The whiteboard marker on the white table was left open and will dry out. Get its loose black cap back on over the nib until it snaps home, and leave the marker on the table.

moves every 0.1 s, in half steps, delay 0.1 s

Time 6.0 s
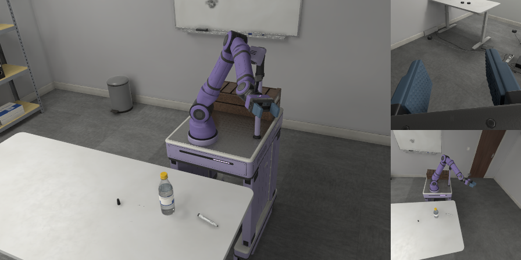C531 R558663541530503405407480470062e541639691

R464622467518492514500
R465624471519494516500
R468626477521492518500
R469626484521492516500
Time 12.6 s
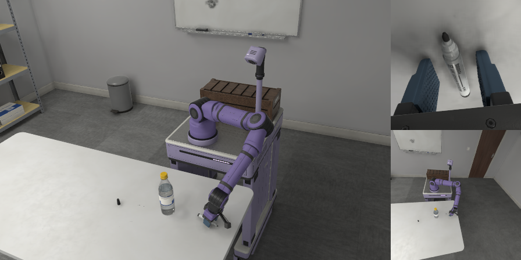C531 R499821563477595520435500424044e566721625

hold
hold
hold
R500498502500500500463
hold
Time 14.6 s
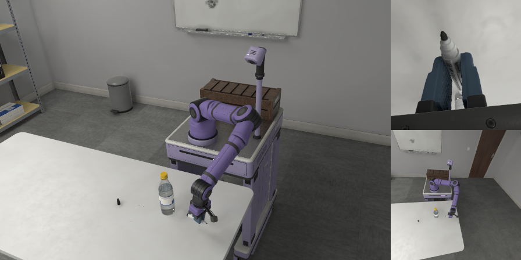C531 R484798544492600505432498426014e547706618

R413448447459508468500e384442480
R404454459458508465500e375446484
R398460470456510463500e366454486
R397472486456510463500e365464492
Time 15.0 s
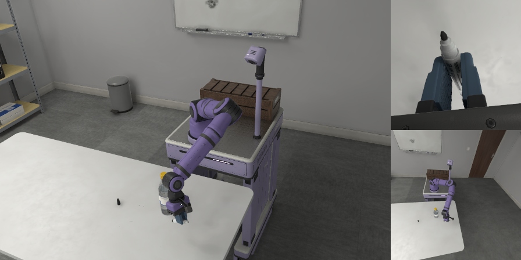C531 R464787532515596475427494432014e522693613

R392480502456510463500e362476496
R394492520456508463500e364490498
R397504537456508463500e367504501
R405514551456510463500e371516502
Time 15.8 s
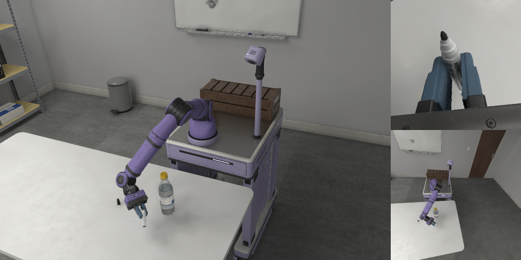C531 R421788545547544424416497446014e466692613

R457542563488502489500
R472538552493500495500
R482536541
R490530529
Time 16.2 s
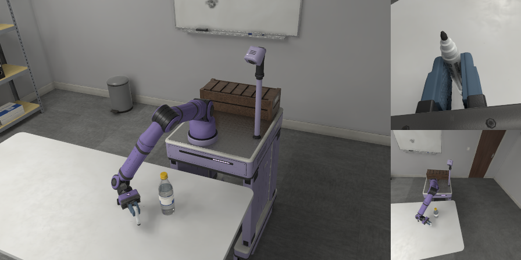C531 R411797558549530418415499448014e452701614

R496522520
R500512510
hold
hold
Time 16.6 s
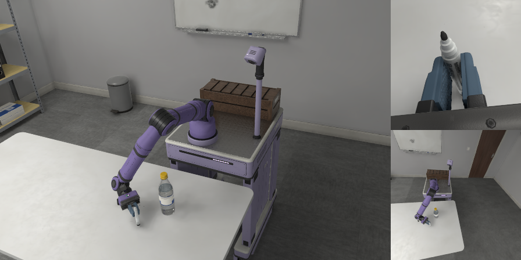C531 R410803563550530419415500448014e448705614

hold
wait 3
R504498499
hold
hold
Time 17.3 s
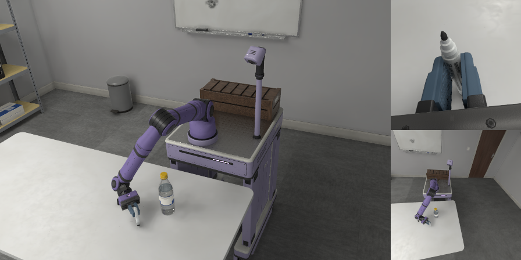C531 R410803562550530419415500448014e449705614

hold
R500498502
R500502502
R502504502
R502504502
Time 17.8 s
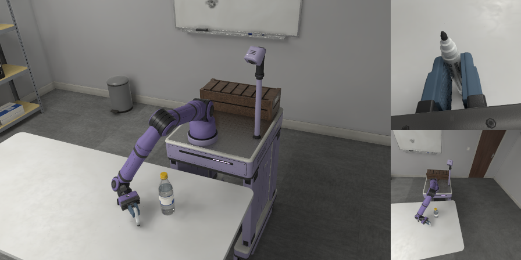C531 R410804562550530419415500448014e448705614

R502502502
R502502500
R502504500
R502498502
hold
R502498500
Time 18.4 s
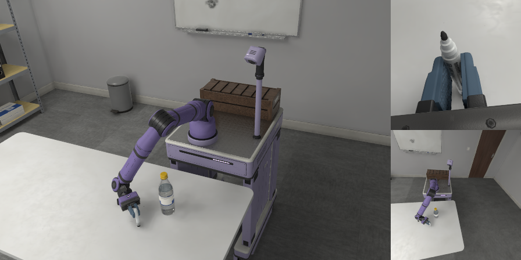C531 R410804563550530419415500448014e448706614

hold
hold
hold
R502498500500500500531
hold
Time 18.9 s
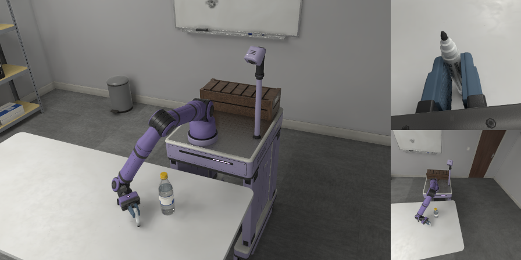C531 R410804562550530419415500448016e448706614

hold
hold
hold
hold
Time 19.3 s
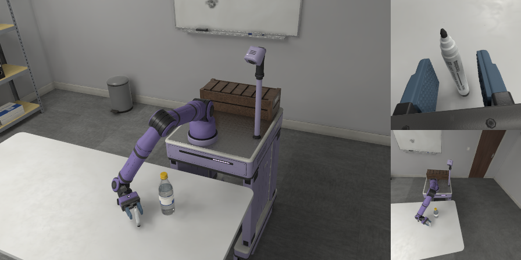C531 R410804562550530419415500448045e448706614

hold
hold
R500498502
R499498504
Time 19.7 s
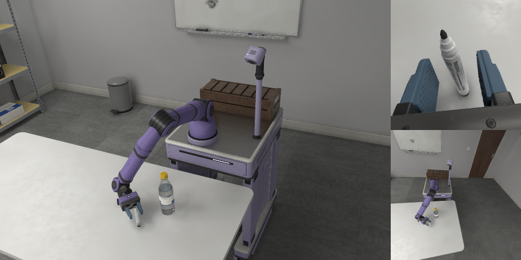C531 R410804562550530419415500448045e448706614

hold
hold
R493494515
R482492531500502500500
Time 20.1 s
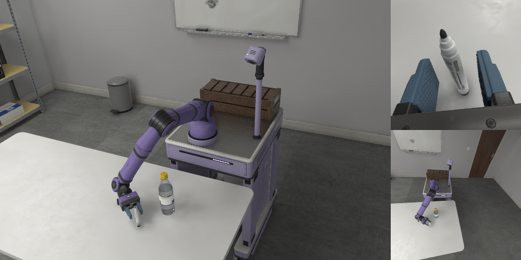C531 R410804563550530419415500448045e448706614

R471492545506508503500
R466492550513518507500
R467492547520528510500
R468496539526536511500
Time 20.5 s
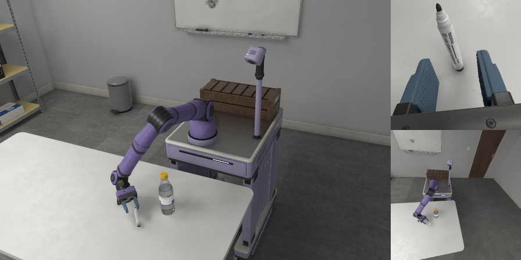C531 R403803573540537416410500457045e446702616

R471498533531540510500
R471498533533542508500
R468496537531540506500
R468496539532540504500
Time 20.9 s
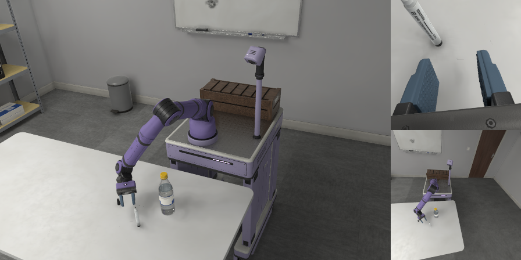C531 R395803581509560421401501489045e456691617

R470498539532540502500e545476497
R470498539533540498500e541482498
R470498539533540496500
R470500539532540494500
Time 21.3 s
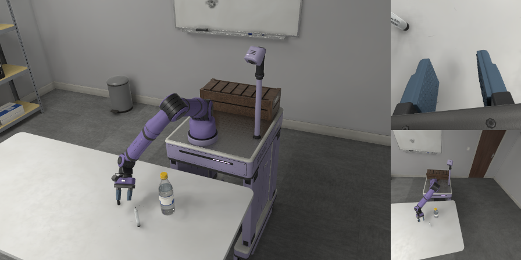C531 R389803589490576436401501516045e463687617

R475502536528536493500
R480504531524530492500
R483506527520526494500
R481510527516522493500
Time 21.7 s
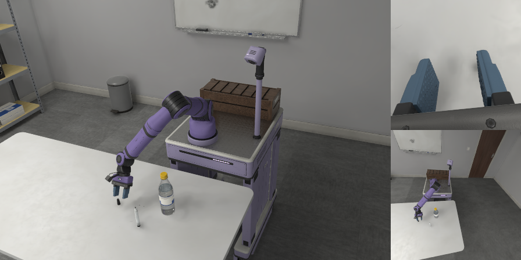C531 R383804596481588456409500541045e466685618

R486518520509514496500
R493522513505506497500
R499516506
hold
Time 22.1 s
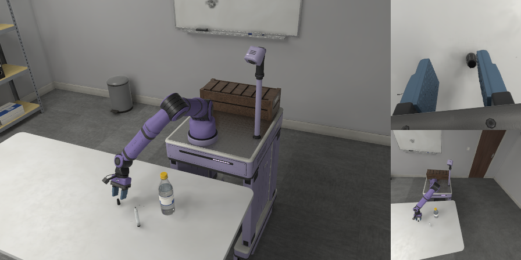C531 R380808600480591463413501549045e464687617

hold
hold
R489512502
R478528500
R476538499
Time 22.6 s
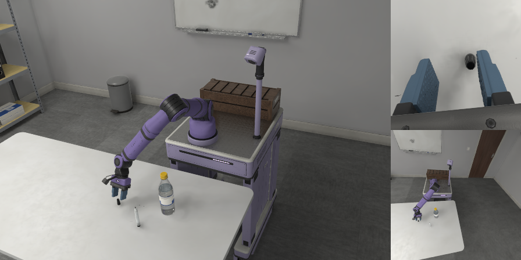C531 R379809600480591463413501549045e462689616

R484538499500500502500e483542484
R489532502e490536486
R498524502
R500510502
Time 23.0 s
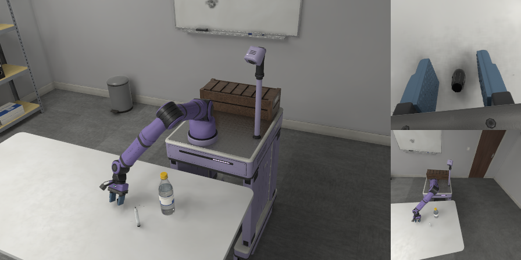C531 R375818599480591463413500549045e458697614

hold
hold
R502498500
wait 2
R502498500500500500460
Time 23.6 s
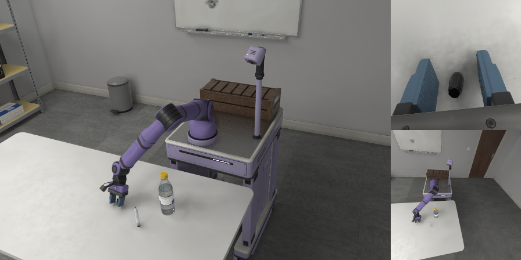C531 R375820599479591463413500549045e457698613

R502498500500500500460
R502498502500500500461
hold
hold
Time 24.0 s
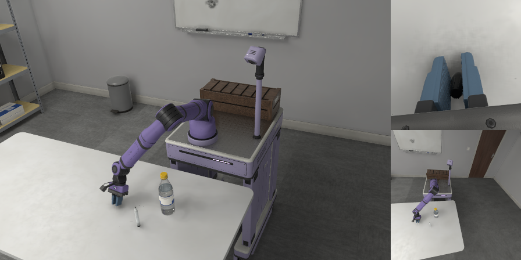C531 R375820599480591463413500549016e458698613

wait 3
R502476498
R505454497
R509432494500498500500
R517418485500496500500
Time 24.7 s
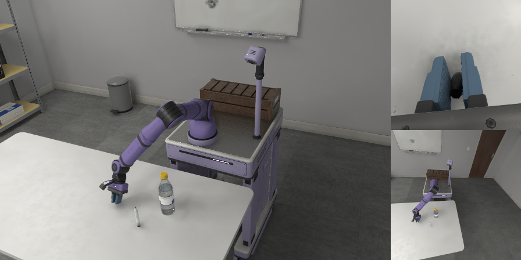C531 R375815599479591463413500549016e459694614

R530412473500486500500e541440520
R542412461500476500500e547444521
R552422453500470500500e545450521
R560430444500464500500e543458519
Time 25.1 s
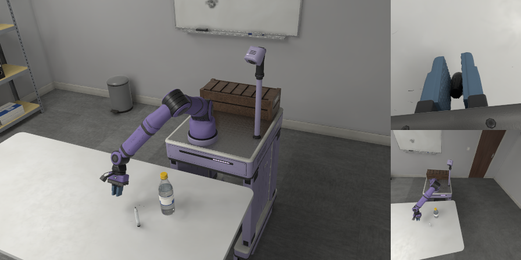C531 R381797593483591461408500539016e467681619

R567444438500462500500e542470512
R572458434500464498500e539480508
R569474436500468498500e533490500
R562488443498472500500e527500497
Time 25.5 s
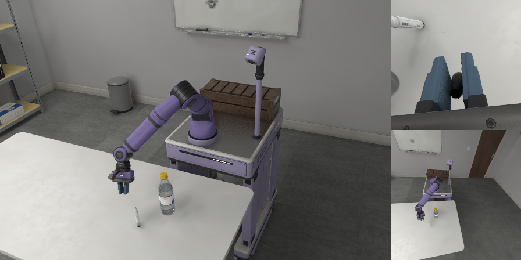C531 R395784579495591459401500513016e477674623

R552500451498480500500
R542506461500490500500
R532508470500496500500
R522508480
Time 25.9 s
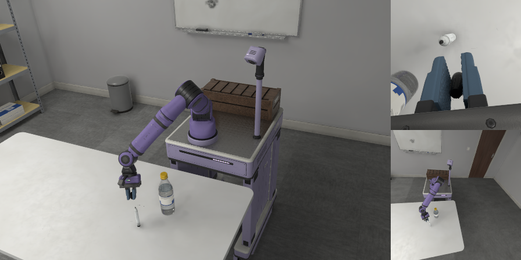C531 R407784568501591458400500498016e482674621

R512504490
hold
hold
hold
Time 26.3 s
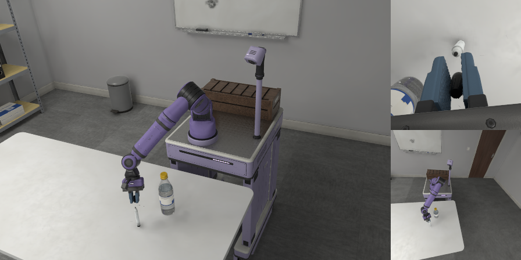C531 R410785565501591458400500497016e484675620

R502498490
R502500478504500501500
R501502474510500500500
R501504474516500501500
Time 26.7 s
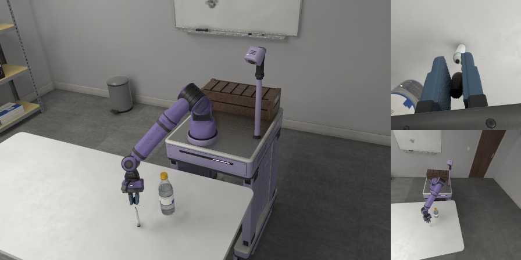C531 R410786561501592460400500497016e485677619

R502508480522500502500
R502514488524500501500
R501518496518500501500
R500520500508500500500
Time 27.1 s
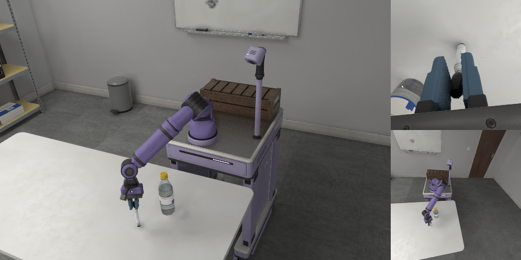C531 R410788557501597475400500497016e488685614

R502518500
R500512502500500500500
R500508502
R500506502
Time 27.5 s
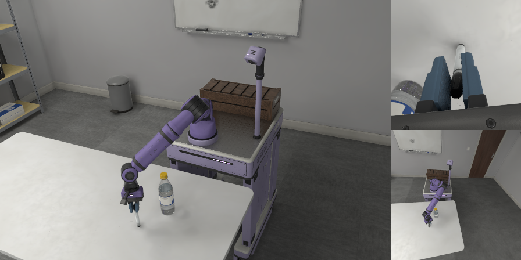C531 R410792557501597478400500497016e488688612

R501502504490500500500
R501500504478500500500
R501498504471500501500e476468520
R501496504473500501500e478472518
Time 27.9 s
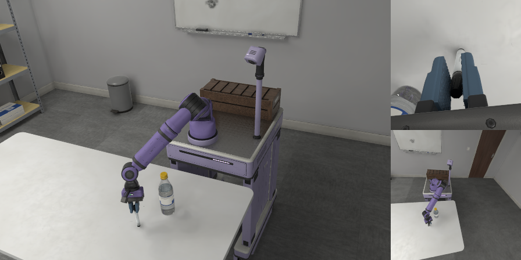C531 R410793558501595467400500497016e486686613

R501496504484500499500
R502496502494500499500
hold
hold
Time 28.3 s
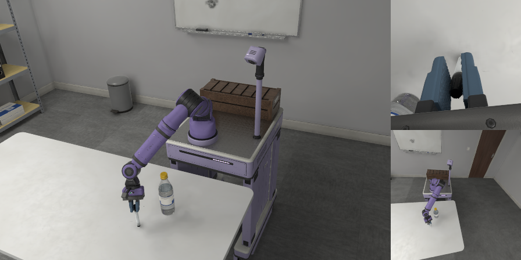C531 R410793558501591458400500497016e482682616

hold
R500502500
R502508500
R502510502
R502512502
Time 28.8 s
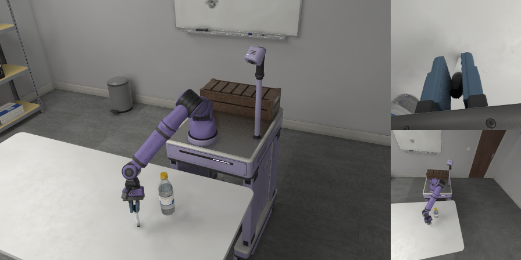C531 R410794558501591458400500497016e482682616

R502516500
R502522500
R500498500
R502498500
hold
